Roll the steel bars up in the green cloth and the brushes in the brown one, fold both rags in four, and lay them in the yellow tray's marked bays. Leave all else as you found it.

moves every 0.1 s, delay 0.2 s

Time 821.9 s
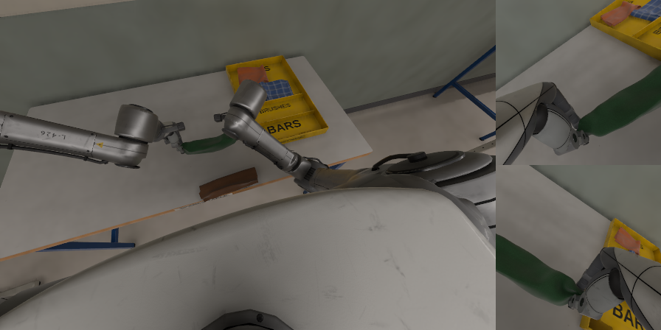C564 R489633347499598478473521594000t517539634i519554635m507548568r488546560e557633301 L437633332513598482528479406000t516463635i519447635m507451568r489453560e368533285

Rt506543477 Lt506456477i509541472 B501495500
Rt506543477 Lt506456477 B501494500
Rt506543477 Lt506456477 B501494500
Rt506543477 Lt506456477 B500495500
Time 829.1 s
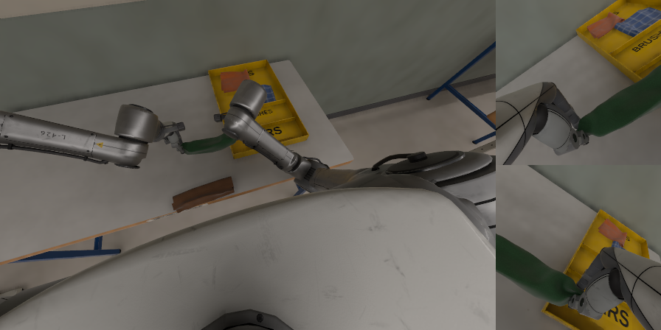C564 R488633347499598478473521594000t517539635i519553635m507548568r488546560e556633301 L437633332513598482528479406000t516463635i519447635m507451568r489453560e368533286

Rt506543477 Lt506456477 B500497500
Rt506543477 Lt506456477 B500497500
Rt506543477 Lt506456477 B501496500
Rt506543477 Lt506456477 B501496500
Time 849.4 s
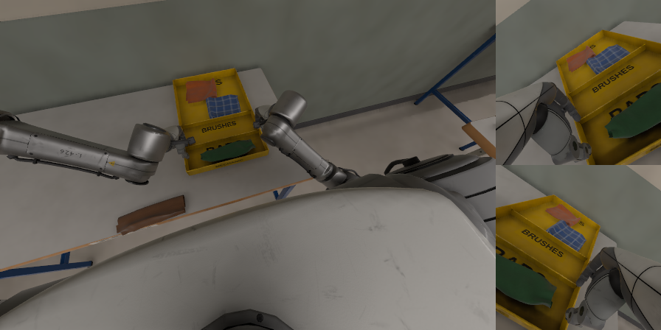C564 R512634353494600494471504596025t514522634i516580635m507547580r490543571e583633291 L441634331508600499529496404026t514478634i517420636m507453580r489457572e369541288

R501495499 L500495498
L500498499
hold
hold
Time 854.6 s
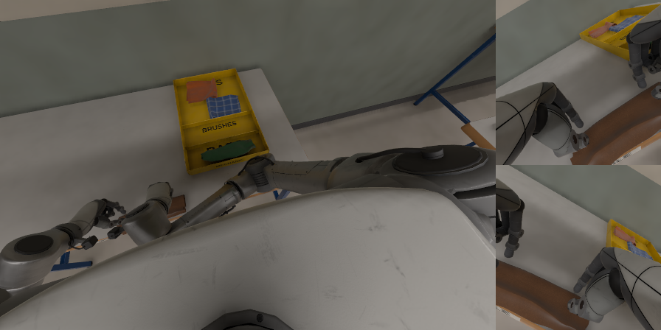C564 R425650284487599496473500596005t516535634i517566636m507547580r489543571e513622303 L390650273514599504527500404004t516464634i517435636m507453580r489457571e347536209

R501509498e499496507 L503509500e499511502
R502508499e499495507 L503508500e499511501
R502506499e498494507 L502506499
R501504499e497494507 L502503500
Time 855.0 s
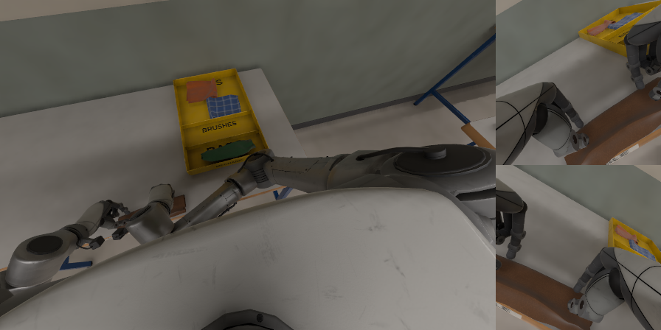C564 R425654284487599496473500596005t516535634i517566636m507547580r489543571e513620306 L391654273514599504527500404004t516464634i517435636m507453580r489457571e346540211

hold
L501500499
hold
hold
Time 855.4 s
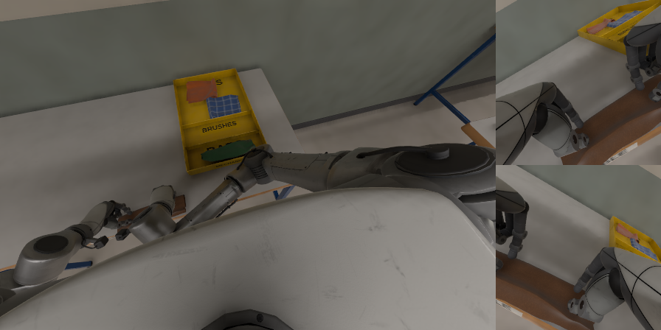C564 R425656284487599496473500596005t516535634i517566636m507547580r489543571e512619308 L392656273514599504527500404004t516464634i517435636m507453580r489457571e346541211

R501500499501500501500e498496503 L502500499501500501500
R502501499503500501500e496494505 L502501499503500501500
R502502499504500501500e494492506 L502502499504500501500
R501502498505500502500e493493505 L501502498505500502500
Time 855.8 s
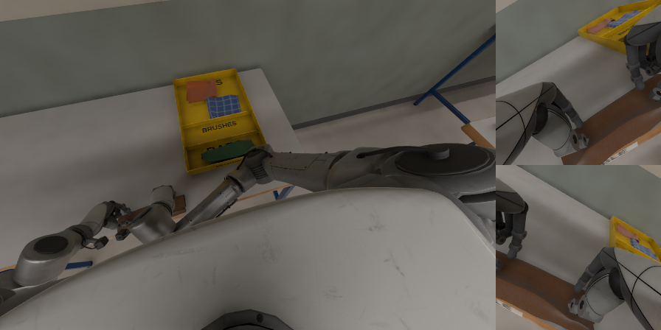C564 R425656284486599497473499596005t516535634i517566636m507547580r489543571e512618309 L392656273513599505527501404004t516464634i517435636m507453580r489457571e346542211

R501502498505500502500 L501502498505500502500
R502501498504500501500 L502501498504500501500
hold
hold
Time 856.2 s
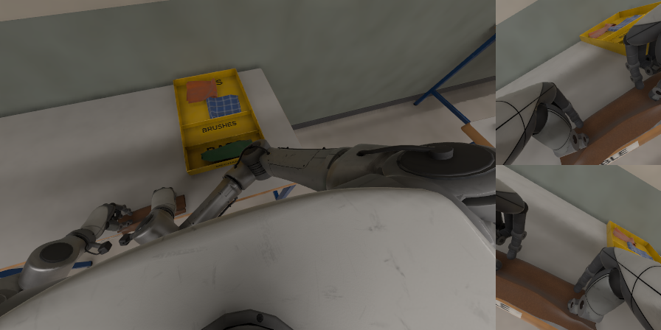C564 R425657284484599504473492596005t516535634i517566636m507547580r489543571e510616310 L392657273511599512527508404004t516464634i517435636m507453580r489457571e346544211

hold
R501500498502500501500t500497500i500503500 L501500498502500501500t499503500i499497500
R501501497504500501500t499493500i500507500 L502501497503500501500t499506500i499493500
R502501496506500502500t499490500i500510500 L502502496505500501500t498509500i499490500
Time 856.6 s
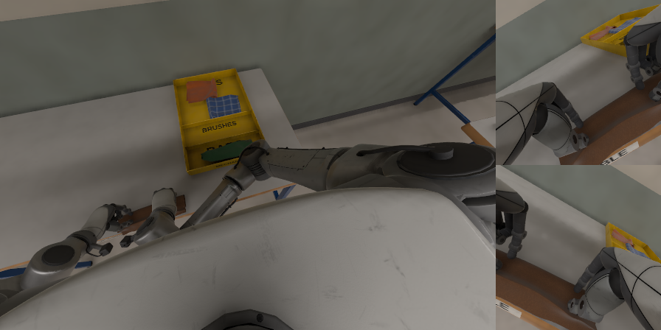C564 R425657283484598506473490596006t516535634i517566636m507547580r489543571e510616310 L392657272511599513527510404005t516465634i517435636m507453581r489457571e346545211

R502501495507500502500t498490500i499511500e499505491 L502502495507500502500t498511500i499489500
R503502495509500503500e501510485 L502502494509500503500i500492500
R503503495510500503500e502512483 L503502495510500503500t499507500
R503503495511500503500i500501500e503512482 L503503495511500503500
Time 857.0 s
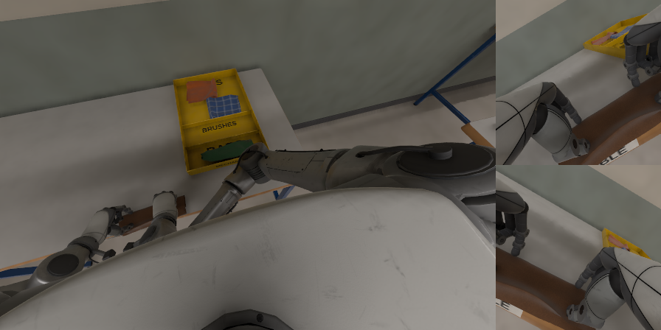C564 R425658282481597516473479594022t514524634i516578636m507548580r489543571e509618306 L392658271508597523527520406021t514475634i516423636m507453581r489457571e346549210

R502503495510500503500e503512482 L503503495511500503500t500503500
R502502495508500502500e503510485 L502503496509500503500
R502502496505500502500e503508488 L502504497506500502500
R501501497502500501500e504506491
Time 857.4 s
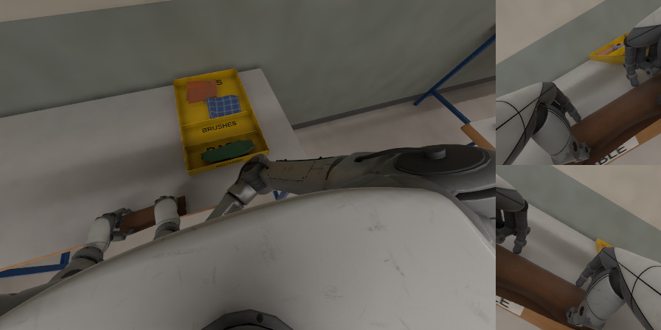C564 R426659281478593529474466590024t514523634i516579636m507548580r489543571e511623300 L392659270504593536526534410024t514477634i516421636m507453580r489457571e346555210

R501501499e504505493 L501503499
Re502504496
Rt500498500
hold
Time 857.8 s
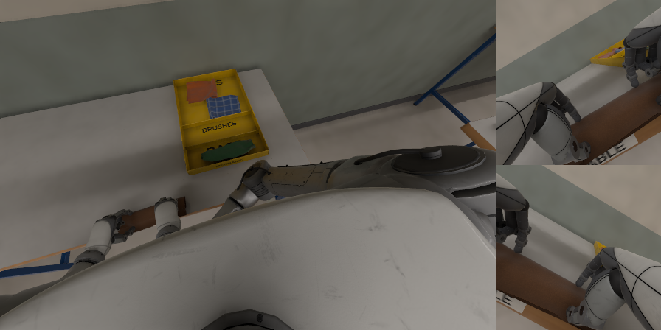C564 R426660280477592530474464590023t514524634i516579636m507548580r489543571e512625297 L392659269503592538525536410023t514476634i516421636m507453580r489457571e346556210

Rt500497501 Lt499504501
R501500500 Lt499505501i499501499
Re501502497 L501502501500500500500
Rt500496500
R501501500499500500500e503503496 L501502501499500499500
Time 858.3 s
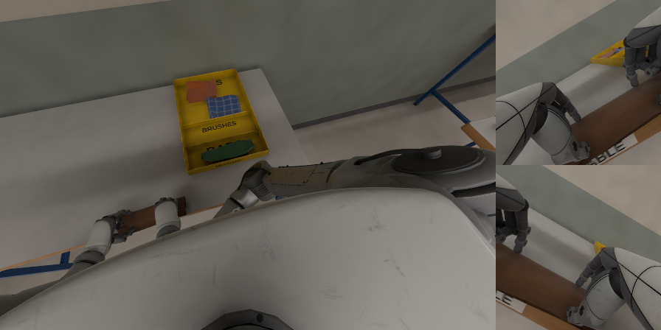C564 R426660280477592530475464590023t514524634i516579636m507548580r489543571e512626296 L392659269503592538525536410023t514476634i516421635m507453580r489457571e346556210

L501502501497500499500t499503501
R501501501498500499500t499495501 L501502501497500499500t500497500i501504500m500500499r500500499
Rt499495501 L500501501497500499500t500492499i501509499m500500496r500500497
R501500500499500500500e502502497 L500501501497500499500t500491498
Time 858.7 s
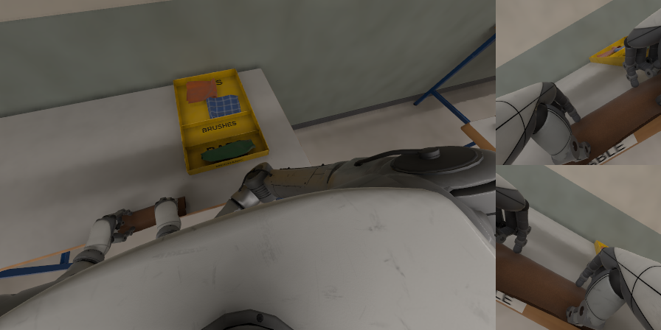C564 R426660280477593529474465590023t514524634i516579636m507548580r489543571e513627295 L393660269505594535526533409023t514476634i516421635m507453580r489457571e346554210

R501501500499500500500e503504495 L500501501497500499500t500494499i501508499m500500497r500500497
Re503503496 L501501501497500500500t500496499i501505499m500500497r500500497
Rt499495501 L501501500498500500500t500498500i501504500m500500497r500500497
R501501500500500500500 L501501500t500499500m500500497r500499498
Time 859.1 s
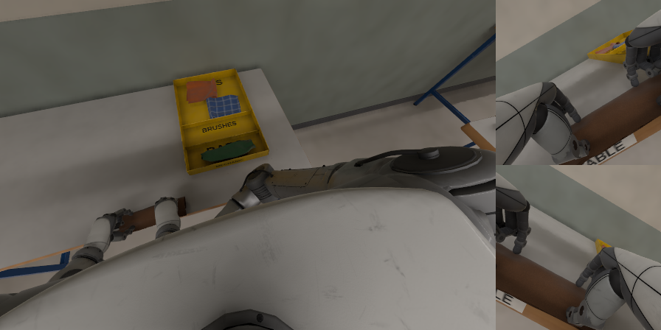C564 R426660281478594527474468591023t514524634i516579636m507548580r489543571e515628294 L392660270506595531526529408019t515473633i516422635m507453576r489457568e346553210

Rt499494501 Lt499500500i500503500m500500499
Rt499494500 Lm500500501r500499501
Lm500500502r500500502
R501501499500500500500t499493500 Li501503499m500500502
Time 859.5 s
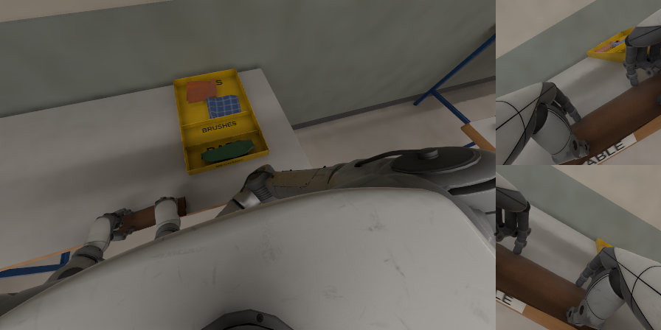C564 R426660281478594527474468591024t514523634i516579636m507548580r489543571e515628294 L392660270506595530526528408020t515474634i516422636m507453574r489456566e346553210

R501501498499500500500t498489500i500504500 L501501499t499504501i500499500m500500502r500501502
R501501498498500499500t498485500i500508500 L502502497501500500500t498510501i500493500m500501503r500501503
R502501497497500499500t497481499i500510500e498499501 L502503496502500501500t498514500i500490500m500500504r500501504
R502501496497500499500t497478499i500509500e497497504 L502502496502500501500t498513500i500490500m500500504r500500503
R502501497t498488499 L502503496502500501500t498515500i500494500
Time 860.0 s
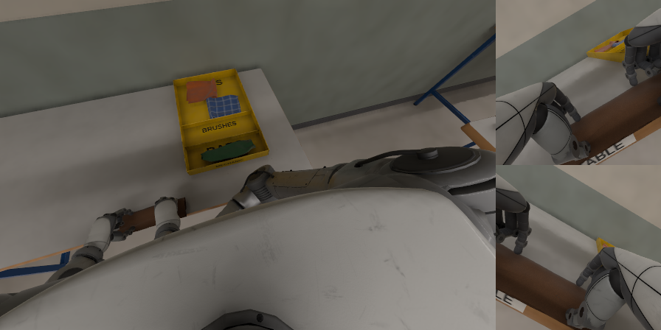C564 R426660280479595524474470592031t513519634i516584636m507548580r489543571e515628294 L393660269506595531526529408024t514476634i516418636m507453577r489457569e346554210

R502500497t501502500 L501503497t498511500i500498500
R502500496t501508501e497498501 L502501497502500501500t500502500
R502500496t501508501e495496503 L503500496t500498500
R502500496e496497502 L502500496i500501500
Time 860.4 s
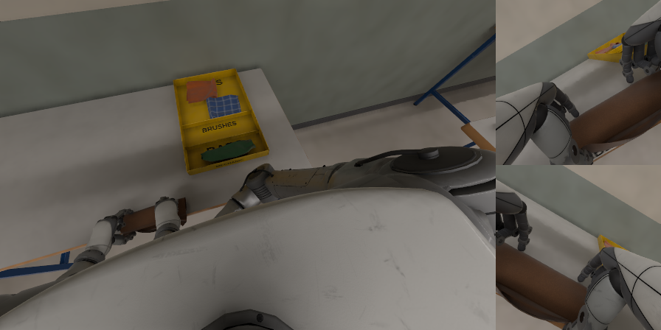C564 R427661279479595523474472592049t511504633i516591636m506548580r489543571e514627295 L393661268505594534526531409043t512491634i516410635m507453580r489457571e347556210

R502500497 L501500497t500493500i500506500m500500499r500500499
Lt501489499i501512499m500500496r500500497
R501499498499500500500 L502500499t500486499i501515499
Lt500490499i501510499m500500496r500500497
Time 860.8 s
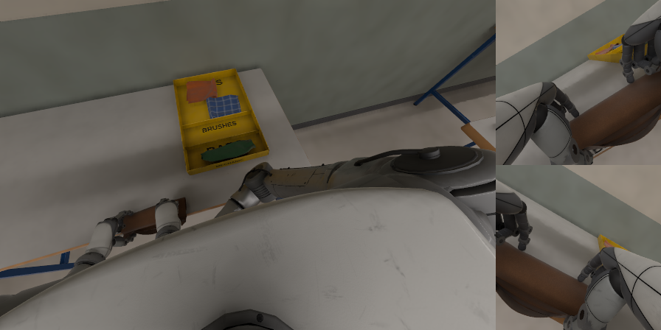C564 R427661277479595523474472592043t512510634i516591636m506548580r489543571e514626295 L393661267505594535526532409037t513486634i516413635m507453580r489457571e347556210

Lt500496500i500505500m500500497r500500497
Lt500498500m500500497r500500497
Li500503500m500500497r500500497
Lt500499500r500499498
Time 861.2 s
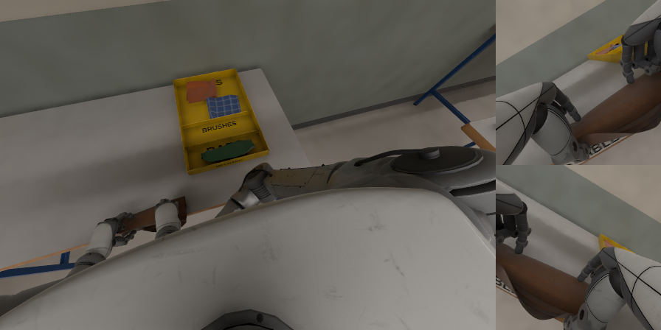C564 R427661277479595522474473593043t512510634i516591636m506548580r489543571e513627295 L393661267505594535526532409024t514477634i517420635m507453575r489457567e347556210

Li500503500m500499500r500499500
Li500502500m500500502r500499502
Lt499500500m500500503
Lr500500502
Lm500500502r500501502
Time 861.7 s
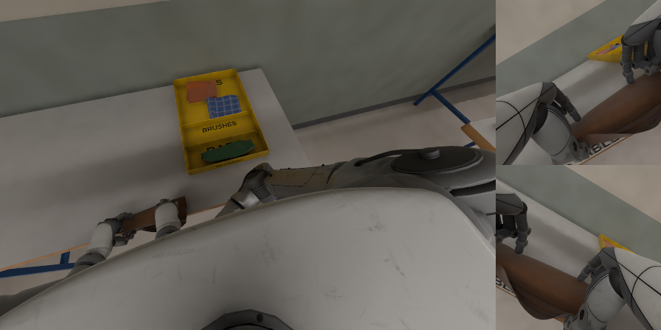C564 R427661277479595522474473593043t512510634i516591636m506548580r489543571e513627295 L393661267505594535526533409025t514477634i516420635m507453574r489456566e347556210

Lm500500502
Li500502500
Lm500500502r500500501
hold
Lr500500501
Lr500500501
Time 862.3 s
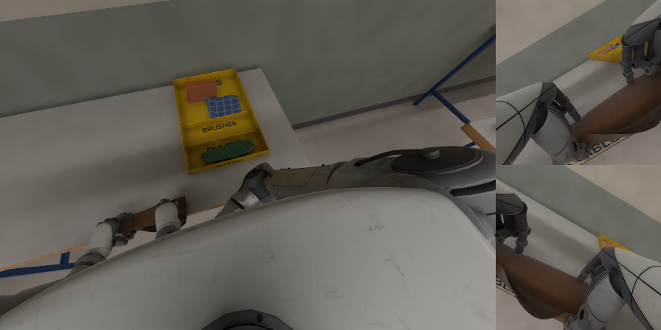C564 R427661277479595522474473593043t512510634i516591636m506548580r489543571e513627295 L393661267505594535526533409025t514477634i516420636m507453578r489456569e347556210

hold
Li500502500
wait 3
L501499499
L501498499499500499500t499503500i500499500m500500501
L500496499498500499500t498510500i500492500r500500501
L500495500497500500500t497515500i500486500m500500502r500500502
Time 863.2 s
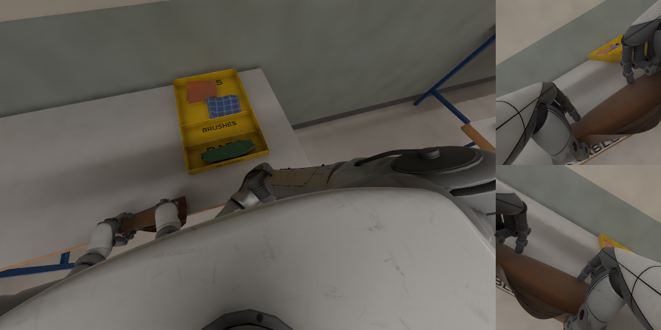C564 R427661277479595522474473593043t512510634i516591636m506548580r489543571e514627295 L393661266505594534526532409025t514478634i516419636m507453578r489456570e347556209

L500494500497500500500t498514500i500486500
L501494499498500499500
L501494499
L501496499499500500500
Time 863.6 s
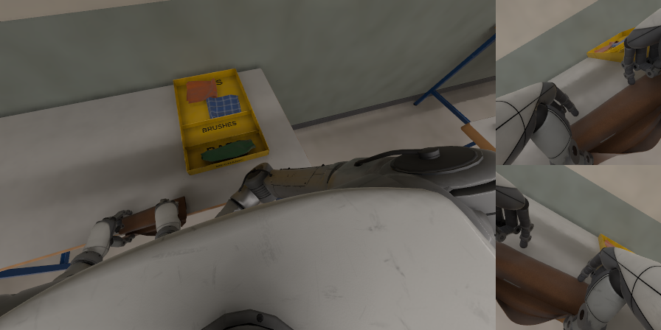C564 R427661277479595522474473593043t512510634i516591636m506548580r489543571e514627295 L393659266506595531526528408048t511493634i516404636m507453580r489456571e347552208

hold
hold
L501499500
L500499500
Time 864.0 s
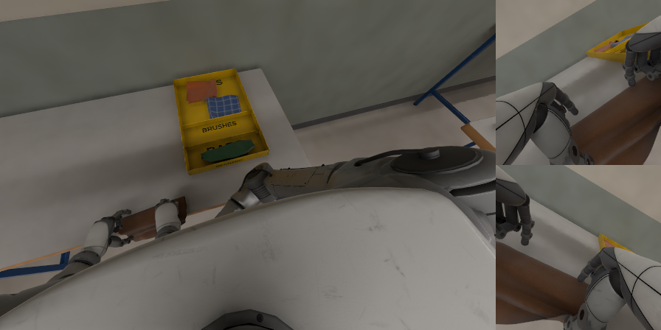C564 R427661277479595522474473593043t512510634i516591636m506548580r489543571e514627295 L393659266506595530526527407050t511495634i516404636m507453580r489456572e347551208

L499498499499500500500
L497497498498500499500
L495497496497500499500
L493497495496500499500
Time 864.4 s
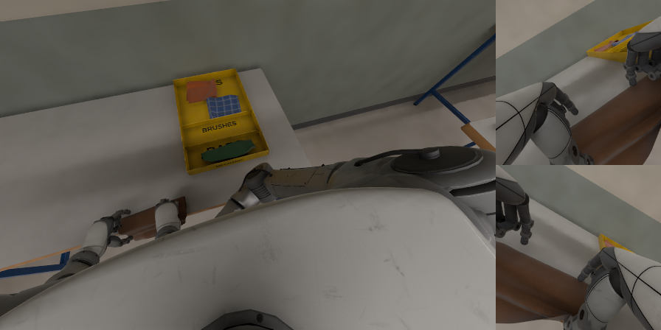C564 R427661277479595522474473593043t512510634i516591636m506548580r489543571e514627295 L392658266507596528527526407050t511495634i516404636m507453580r489456572e347550208

L491497496495500499500
L490497497495500499500
L489498497496500500500
L489499497496500500500
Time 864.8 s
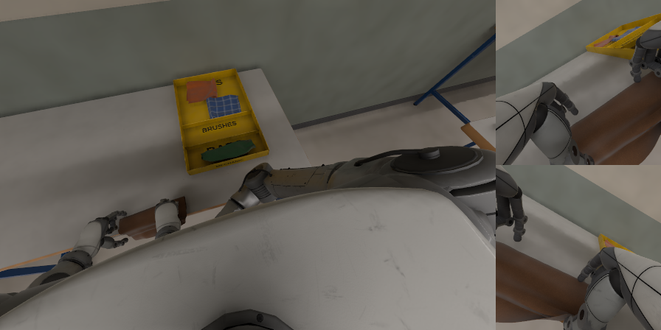C564 R427661277479595522474473593043t512510634i516591636m506548580r489543571e514627295 L388657264508597522527519406050t511495634i516404636m507453580r489456572e347544206

L488499498497500500500
L489499499497500500500
L489499499497499501500
L488500498496499501500
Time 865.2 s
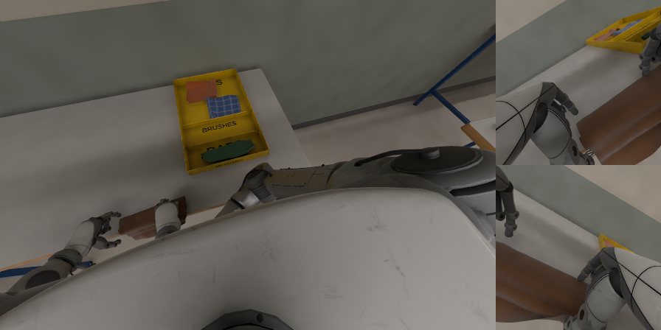C564 R427661277479595522474473593043t512510634i516591636m506548580r489543571e514627295 L383658263508598517527515405050t511495634i516404636m507453580r489456572e348540204

L489500498496500500500
L491499499497500500500
L494499499
L496499499499500501500
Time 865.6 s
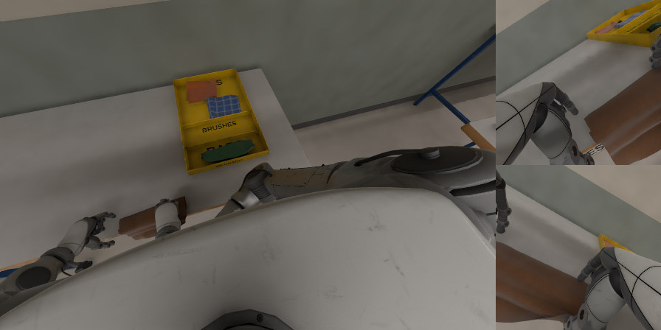C564 R427661277479595522474473593043t512510634i516591636m506548580r489543571e514627295 L378658263508599512527510404050t511495634i516404636m507453580r489456572e348537203

hold
hold
hold
hold
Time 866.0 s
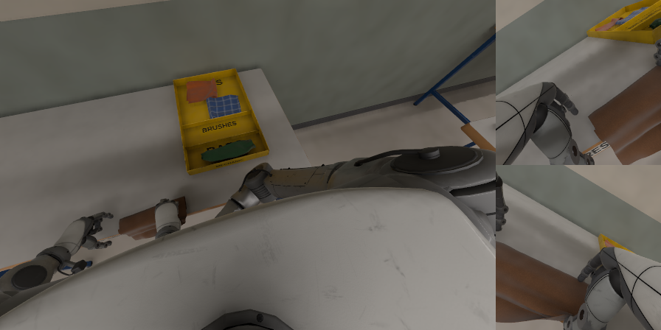C564 R427661277479595522474473593043t512510634i516591636m506548580r489543571e514627295 L377658262507599511527509404050t511495634i516404636m507453580r489456572e348537203

hold
hold
L502499499
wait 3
L502500500
L503501501499500500500
L504502502497500500500
L505503503497500501500
L506503503497500501500
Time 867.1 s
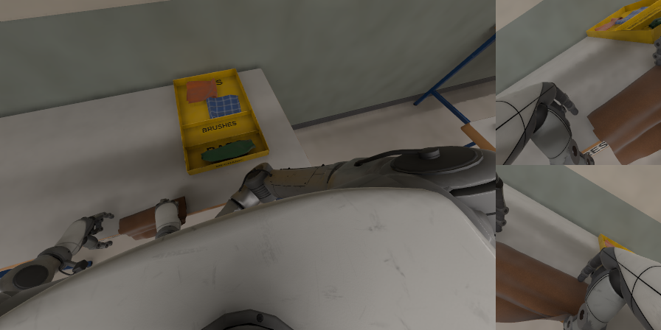C564 R427661277479595522474473593043t512510634i516591636m506548580r489543571e514627295 L377659263508599510527508404050t511495634i516404636m507453580r489456572e348537203

L507503503497500501500
L508503502497500501500
L508503502497500500500e498504509
L508502502498500500500
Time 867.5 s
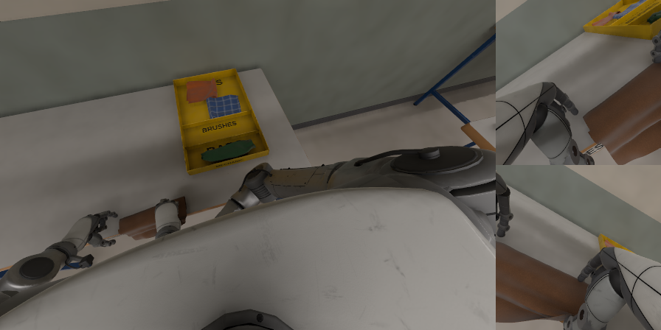C564 R427661277479595522474473593043t512510634i516591636m506548580r489543571e514627295 L379660264507600505527503404050t511495634i516404636m507453580r489456572e347540206

L508500503
L509500502499500500500
L508500501
L506500501
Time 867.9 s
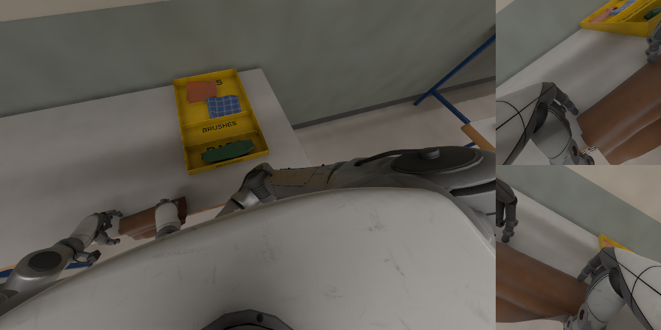C564 R427661277479595522474473593043t512510634i516591636m506548580r489543571e514627295 L382661265507600503527501404050t511495634i516404636m507453580r489456572e347541208

L504500500
hold
L502499500
L502499500
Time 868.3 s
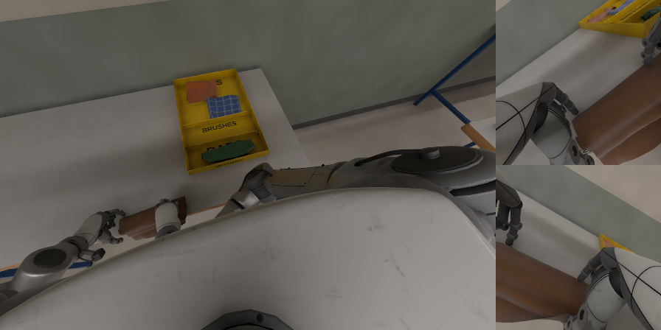C564 R427661277479595522474473593043t512510634i516591636m506548580r489543571e514627295 L384662265507600502527500404050t511495634i516404636m507453580r489456572e347542209

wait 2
L501499499500499500500
L501499499500498500500
L502499500500496500500
L502499500500495501500
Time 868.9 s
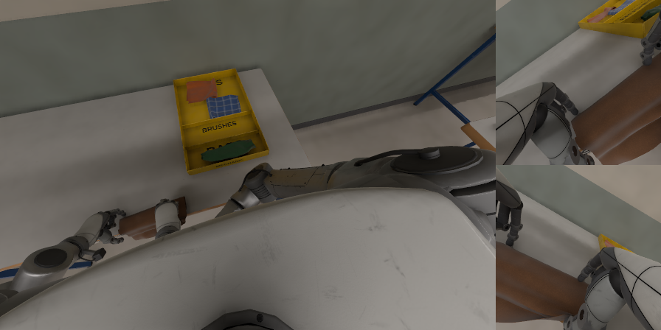C564 R427661277479595522474473593043t512510634i516591636m506548580r489543571e514627295 L384662265507600502528500404050t511495634i516404636m507453580r489456572e347543209

L502499500500495501500
L502499500500494500500
L503499500500494500500
L502499500500495500500
